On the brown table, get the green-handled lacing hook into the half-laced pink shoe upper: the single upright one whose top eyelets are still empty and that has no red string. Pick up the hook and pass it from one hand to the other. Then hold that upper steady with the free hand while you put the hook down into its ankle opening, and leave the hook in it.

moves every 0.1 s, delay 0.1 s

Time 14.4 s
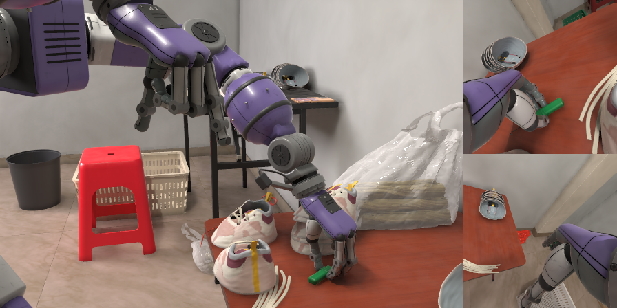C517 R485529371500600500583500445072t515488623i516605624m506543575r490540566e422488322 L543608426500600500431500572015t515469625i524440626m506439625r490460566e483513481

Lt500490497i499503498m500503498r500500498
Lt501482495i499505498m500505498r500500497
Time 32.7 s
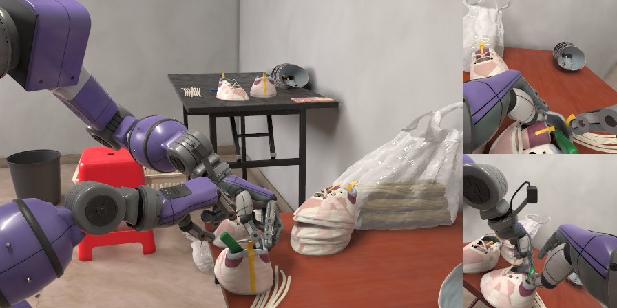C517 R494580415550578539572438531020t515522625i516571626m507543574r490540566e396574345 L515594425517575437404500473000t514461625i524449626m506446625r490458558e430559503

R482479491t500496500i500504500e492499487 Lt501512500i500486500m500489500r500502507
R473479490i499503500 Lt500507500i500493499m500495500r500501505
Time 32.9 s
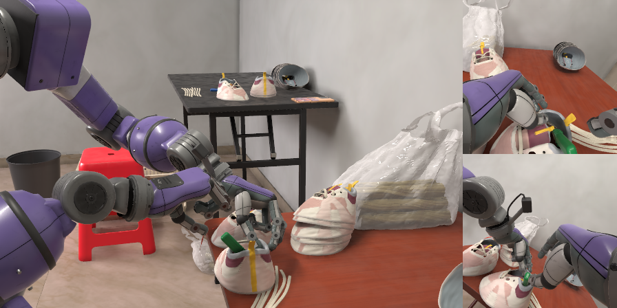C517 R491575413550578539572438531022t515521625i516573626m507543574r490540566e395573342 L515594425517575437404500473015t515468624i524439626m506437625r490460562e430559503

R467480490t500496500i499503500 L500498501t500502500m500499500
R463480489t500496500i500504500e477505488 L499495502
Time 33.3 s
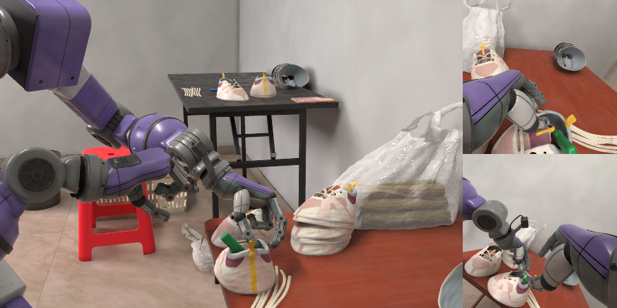C517 R477566409550578539572438530029t515516625i515577626m507543574r490540566e387575336 L514593425517575437404500473022t515472624i524435625m506434625r490460566e430558504

R487494496 L498479510t500501500i500498500m500499500
R495498499 L497476514
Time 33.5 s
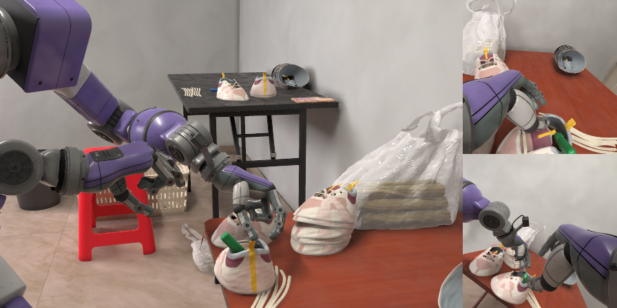C517 R472564408550578539572438530032t515514625i515580626m507543574r490540566e383576335 L514589427517575437404500473022t515472624i524435625m506435625r490460566e430556506

L497473519t500505500i500495500m500495500
R500500500 L496470525
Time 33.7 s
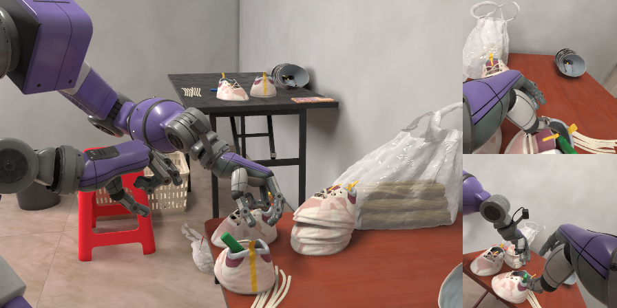C517 R472564407550578539573438531034t515513625i515580626m507543574r490540566e382576335 L513583431517575437404500473024t515473624i524433625m506434625r490460566e429553509

L497471525t500505500i500496500m500495500
L498478519t500503500i500497500m500497500e491483511
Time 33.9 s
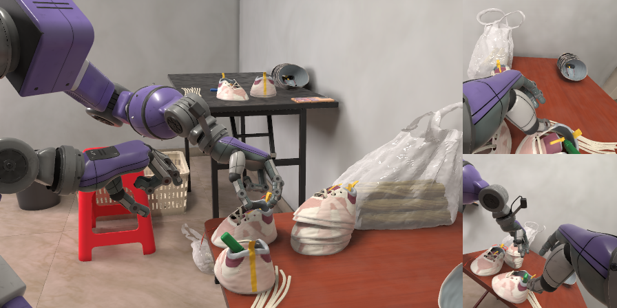C517 R472564407550578539573438531034t515513625i515580626m507543574r490540566e382576335 L512576437517575437404500473031t515476624i524430625m506430625r490460566e427547513

L499488511e494489507
Le497495503
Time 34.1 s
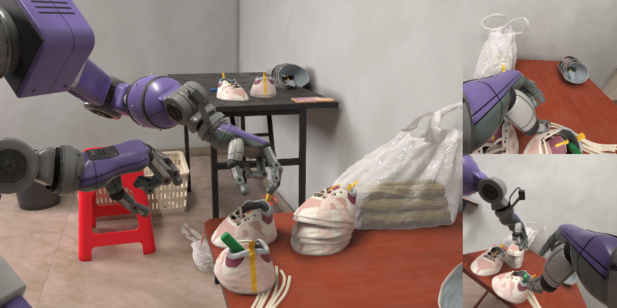C517 R472564407550578539573438531034t515513625i515580626m507543574r490540566e382576335 L512572440517575437404500473035t515478624i524428625m506428625r490460566e425544515

hold
L500500500
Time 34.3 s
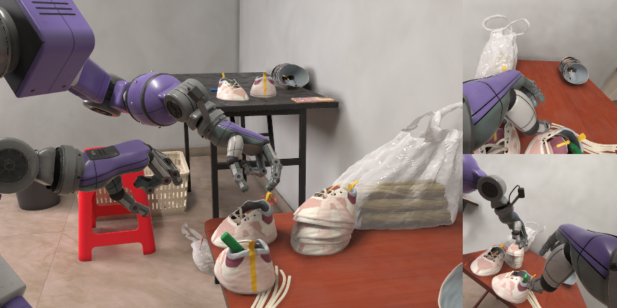C517 R472564407550578539573438531034t515513625i515580626m507543574r490540566e382576335 L512572440517575437404500473036t515479624i524428625m506428625r490460566e424542516

hold
hold
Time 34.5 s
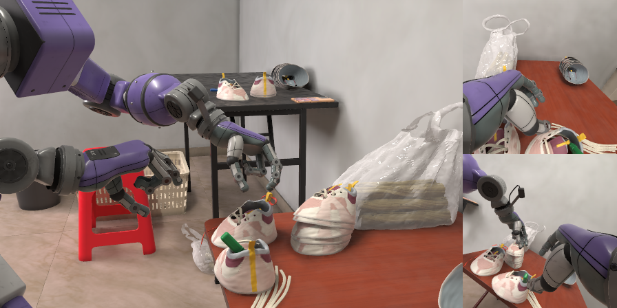C517 R472564407550578539573438531034t515513625i515580626m507543574r490540566e382576335 L512572440517575437404500473036t515479624i524428625m506428625r490460566e424542516

hold
hold
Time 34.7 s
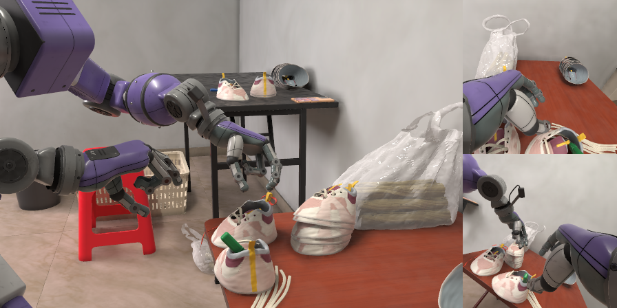C517 R472564407550578539573438531034t515513625i515580626m507543574r490540566e382576335 L512572440517575437404500473036t515479624i524428625m506428625r490460566e424542516

hold
hold
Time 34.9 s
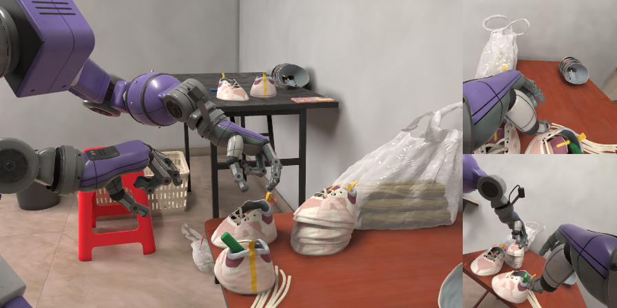C517 R472564407550578539573438531034t515513625i515580626m507543574r490540566e382576335 L512572440517575437404500473036t515479624i524428625m506428625r490460566e424542516

done
